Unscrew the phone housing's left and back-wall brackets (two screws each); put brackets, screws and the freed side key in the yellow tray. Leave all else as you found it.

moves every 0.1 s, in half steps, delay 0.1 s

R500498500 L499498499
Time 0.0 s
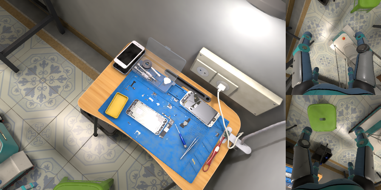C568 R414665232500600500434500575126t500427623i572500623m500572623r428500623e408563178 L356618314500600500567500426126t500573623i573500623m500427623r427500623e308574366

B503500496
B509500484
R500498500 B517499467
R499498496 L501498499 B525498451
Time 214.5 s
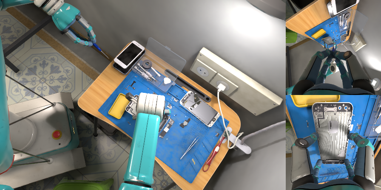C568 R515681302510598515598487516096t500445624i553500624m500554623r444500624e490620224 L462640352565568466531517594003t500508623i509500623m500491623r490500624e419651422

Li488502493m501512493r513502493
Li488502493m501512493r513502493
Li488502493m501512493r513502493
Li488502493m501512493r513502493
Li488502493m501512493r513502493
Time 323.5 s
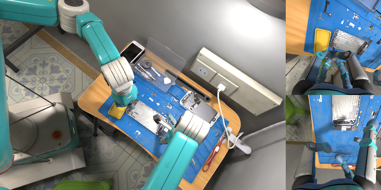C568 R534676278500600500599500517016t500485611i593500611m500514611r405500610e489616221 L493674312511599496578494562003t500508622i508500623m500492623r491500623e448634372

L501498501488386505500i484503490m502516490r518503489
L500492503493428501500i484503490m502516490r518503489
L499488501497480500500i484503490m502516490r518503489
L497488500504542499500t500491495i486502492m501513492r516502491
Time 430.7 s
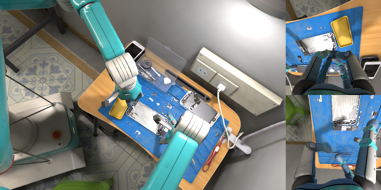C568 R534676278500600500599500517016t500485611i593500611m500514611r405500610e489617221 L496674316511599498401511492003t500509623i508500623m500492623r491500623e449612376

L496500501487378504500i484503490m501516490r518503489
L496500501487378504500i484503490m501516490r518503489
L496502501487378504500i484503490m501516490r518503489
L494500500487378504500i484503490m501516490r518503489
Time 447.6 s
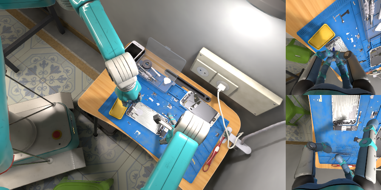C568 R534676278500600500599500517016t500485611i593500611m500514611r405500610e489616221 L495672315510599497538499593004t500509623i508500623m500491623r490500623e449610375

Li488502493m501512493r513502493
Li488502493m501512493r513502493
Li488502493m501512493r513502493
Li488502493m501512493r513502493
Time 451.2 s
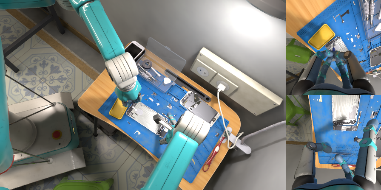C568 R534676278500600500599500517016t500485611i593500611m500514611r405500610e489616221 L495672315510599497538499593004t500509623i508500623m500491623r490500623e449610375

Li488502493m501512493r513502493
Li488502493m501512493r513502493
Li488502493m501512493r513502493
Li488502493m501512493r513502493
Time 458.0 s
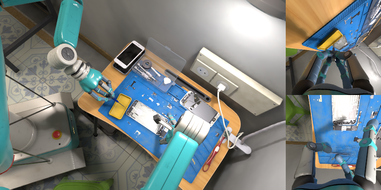C568 R534676278500600500599500517016t500485611i593500611m500514611r405500610e489616221 L476678319564570468540505591004t500509623i508500623m500491623r490500623e438632408

Li488502493m501512493r513502493
Li488502493m501512493r513502493
Li488502493m501512493r513502493
Li488502493m501512493r513502493
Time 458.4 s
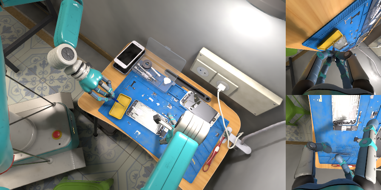C568 R534676278500600500599500517016t500485611i593500611m500514611r405500610e489616221 L476678319564570468540505591004t500509623i508500623m500491623r490500623e438632408

Li488502493m501512493r513502493
Li488502493m501512493r513502493
Li488502493m501512493r513502493
Li488502493m501512493r513502493
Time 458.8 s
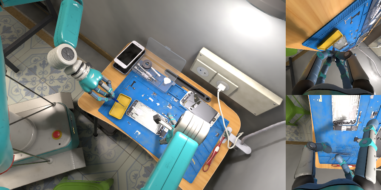C568 R534676278500600500599500517016t500485611i593500611m500514611r405500610e489616221 L476678319564570468540505591004t500509623i508500623m500491623r490500623e438632408

Li488502493m501512493r513502493
Li488502493m501512493r513502493
Li488502493m501512493r513502493
Li488502493m501512493r513502493
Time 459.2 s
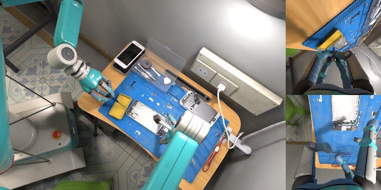C568 R534676278500600500599500517016t500485611i593500611m500514611r405500610e489616221 L476678319564570468540505591004t500509623i508500623m500491623r490500623e438632408

Li488502493m501512493r513502493
Li488502493m501512493r513502493
Li488502493m501512493r513502493
Li488502493m501512493r513502493
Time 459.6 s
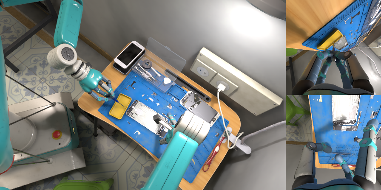C568 R534676278500600500599500517016t500485611i593500611m500514611r405500610e489616221 L476678319564570468540505591004t500509623i508500623m500491623r490500623e438632408

Li488502493m501512493r513502493
Li488502493m501512493r513502493
Li488502493m501512493r513502493
Li488502493m501512493r513502493
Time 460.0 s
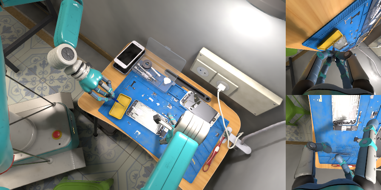C568 R534676278500600500599500517016t500485611i593500611m500514611r405500610e489616221 L476678319564570468540505591004t500509623i508500623m500491623r490500623e438632408

Li488502493m501512493r513502493
L503496497i488502493m501512493r513502493e497510500
L506498497i488502493m501512493r513502493e497518500
L506498497i488502493m501512493r513502493e497520500
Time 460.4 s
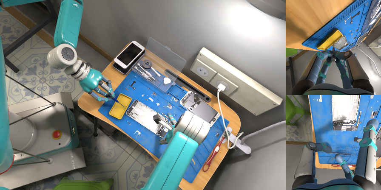C568 R534676278500600500599500517016t500485611i593500611m500514611r405500610e489616221 L476677319564570468540505591004t500509623i508500623m500491623r490500623e438632408

L506498497i488502493m501512493r513502493e497518500
L506494497i488502493m501512493r513502493e496516498
L504496496i488502493m501512493r513502493e496518498
L504496496i488502493m501512493r513502493e497520497
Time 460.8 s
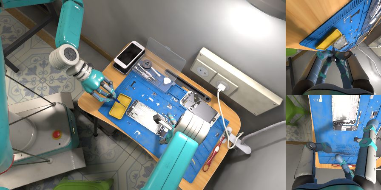C568 R534676278500600500599500517016t500485611i593500611m500514611r405500610e489616221 L477677319564570468540505591004t500509623i508500623m500491623r490500623e437636407

L504496496i488502493m501512493r513502493e497520497
L504496499i488502493m501512493r513502493e497518497
L503494497i488502493m501512493r513502493e496516498
L503494497i488502493m501512493r513502493e496518498
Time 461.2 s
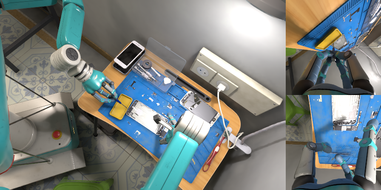C568 R534676278500600500599500517016t500485611i593500611m500514611r405500610e489616221 L479677318564570468540505591004t500509623i508500623m500491623r490500623e437640406

L501490499i488502493m501512493r513502493e496516498
L499484501i488502493m501512493r513502493e497512500
L494478500i488502493m501512493r513502493e497506500
Li488502493m501512493r513502493
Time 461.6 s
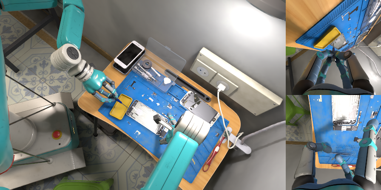C568 R534676278500600500599500517016t500485611i593500611m500514611r405500610e489616221 L479676318564570468540505592004t500509623i508500623m500491623r490500623e436643406

L499492499i488502493m501512493r513502493
L500498500i488502493m501512493r513502493
Li488502493m501512493r513502493
Li488502493m501512493r513502493
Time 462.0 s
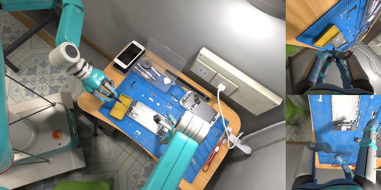C568 R534676278500600500599500517016t500485611i593500611m500514611r405500610e489616221 L479674318564570468540505591004t500509623i508500623m500491623r490500623e436643406

Li488502493m501512493r513502493
L501496499501500501500i488502493m501512493r513502493
L510492496504500507500i488502493m501512493r513502493
L522490494509500516500i488502493m501512493r513502493
L532488490512500525500i488502493m501512493r513502493
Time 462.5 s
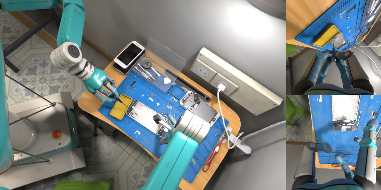C568 R534676278500600500599500517016t500485611i593500611m500514611r405500610e489616221 L480673317561573470540504592004t500509623i508500623m500491623r490500623e437642405

L539484486516500529500i488502493m501512493r513502493
L540482485517500531500i488502493m501512493r513502493
L539488486514500530500i488502493m501512493r513502493
L532500490509500522500i488502493m501512493r513502493
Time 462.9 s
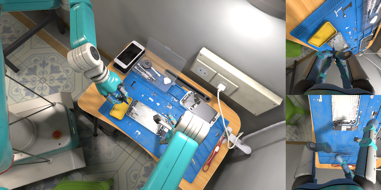C568 R534676278500600500599500517016t500485611i593500611m500514611r405500610e489616221 L488672315543588479539503592004t500509623i508500623m500491623r490500623e443634396

L522510491505500512500i488502493m501512493r513503493
L512512495504500504500i488502493m501512493r513503493
L506508497i488502493m501512493r513503493
L503504500i488502493m501512493r513503493
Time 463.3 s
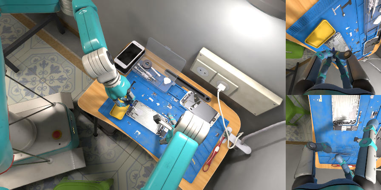C568 R534676278500600500599500517016t500485611i593500611m500514611r405500610e489616221 L493674314536592483539502592004t500509623i508500623m500491623r490500623e445632389

Li488502493m501512493r513503493
Li488502493m501512493r513503493
L497496500i488502493m501512493r513503493
Li488503493m501512493r513503493
Li488503493m501512493r513503493
L499498501i488503493m501512493r513503493
L498500504i488503493m501512493r513503493
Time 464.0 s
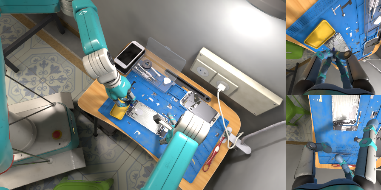C568 R534676278500600500599500517016t500485611i593500611m500514611r405500610e489616221 L493675314536592483539502592004t500509623i508500623m500491623r490500623e445632389

L498502507i488503493m501512493r513503493
L498502504i488503493m501512493r513503493
L499502501i488503493m501512493r513503493
L499502501i488503493m501512493r513503493
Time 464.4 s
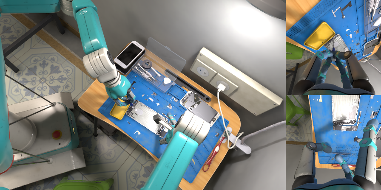C568 R534676278500600500599500517016t500485611i593500611m500514611r405500610e489616221 L493676315536592483539502592004t500509623i508500623m500491623r490500623e445633390

L500500500i488503493m501512493r513503493
L501498499i488503493m501512493r513503493
L504498496i488503493m501512493r513503493
L506498495i488503493m501512493r513503493
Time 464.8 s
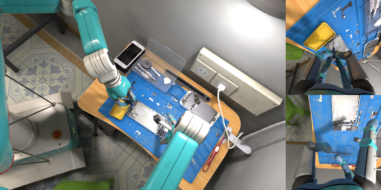C568 R534676278500600500599500517016t500485611i593500611m500514611r405500610e489616221 L493676315536592483539502592004t500509623i508500623m500491623r490500623e445633390

L507498493i488503493m501512493r513503493
L510498493i488503493m501512493r513503493
L513496494i488503494m501512494r513503493
L513496494i488503494m501512494r513503493
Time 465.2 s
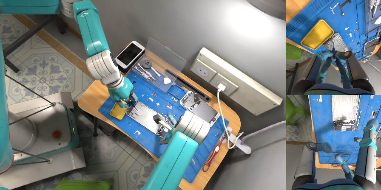C568 R534676278500600500599500517016t500485611i593500611m500514611r405500610e489616221 L495676314536592483539502592004t500509623i508500623m500491623r490500623e445633388

L513496491i488503493m501512493r513503493
L513498491i488503493m501512493r513503493
L513498491i488503493m501512493r513503493
L512496492i488503493m501512493r513503493
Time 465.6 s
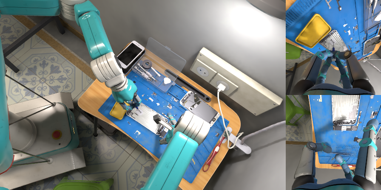C568 R534676278500600500599500517016t500485611i593500611m500514611r405500610e489616221 L498676312536592483539502592004t500509623i508500623m500491623r490500623e446633385

L509496489i488503493m501512493r513503493
L509496486i488503493m501512493r513503493
L509498486i488503493m501512493r513503493
L508496490i488503493m501512493r513503493
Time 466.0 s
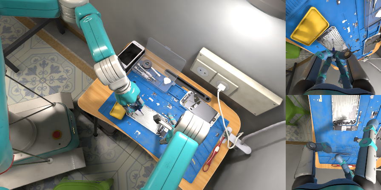C568 R534676278500600500599500517016t500485611i593500611m500514611r405500610e489616221 L501676310536592483539502592004t500509623i508500623m500491623r490500623e447632382

L505496490i488503493m501512493r513503493
Li488503493m501512493r513503493
Li488503493m501512493r513503493
L499492501i488503493m501512493r513503493
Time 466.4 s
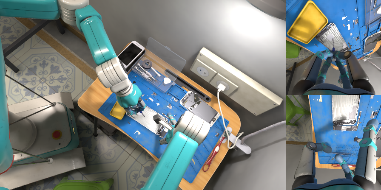C568 R534676278500600500599500517016t500485611i593500611m500514611r405500610e489616221 L502676308536592483539502592004t500509623i508500623m500491623r490500623e447632380

L497486500i488503493m501512493r513503493
L490484501i488503493m501512493r513503493
L483486502i488503493m501512493r513503493
L471490504i488503493m501512493r513503493e499494517
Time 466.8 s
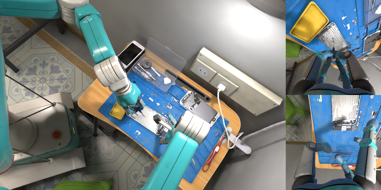C568 R534676278500600500599500517016t500485611i593500611m500514611r405500610e489616221 L500674308536592483539502592004t500509623i508500623m500491623r490500623e447631380

L463496504i488503493m501512493r513503493
L466500504i488503493m501512493r513503493
L474502504i488503493m501512493r513503493
L484502503i488503493m501512493r513503493
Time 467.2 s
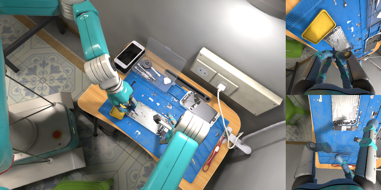C568 R534676278500600500599500517016t500485611i593500611m500514611r405500610e489616221 L494674309536592483539502592004t500509623i508500623m500491623r490500623e447631384

L491500502i488503493m501512493r513503493
Li488503493m501512493r513503493
Li488503493m501512493r513503493
Li488503493m501512493r513503493
Li488503493m501512493r513503493
Li488503493m501512493r513503493
Li488503493m501512493r513503493
L499498499i488503493m501512493r513503493
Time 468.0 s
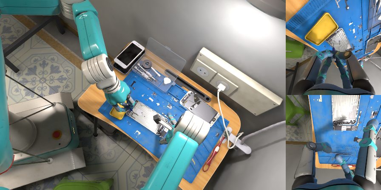C568 R534676278500600500599500517016t500485611i593500611m500514611r405500610e489616221 L492675309536592483539502592004t500509623i508500623m500491623r490500623e447631385

L500502500i488503493m501512493r513503493
L500506500i488503493m501512493r513503493
L500506500i488503493m501512493r513503493
Li488503493m501512493r513503493
L500498503i488503493m501512493r513503493
